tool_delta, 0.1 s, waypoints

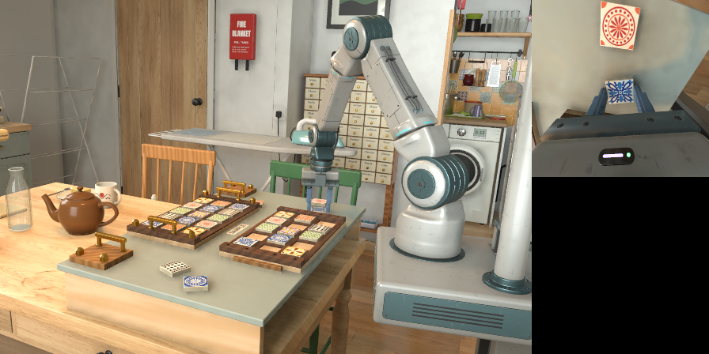R 179 428 1416, 1 100 0, 100 -1 -8, 47. Base. Camera 556, 1 23 97, 100 -4 0

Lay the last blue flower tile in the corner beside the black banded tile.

R480502480500500500491 B500500499
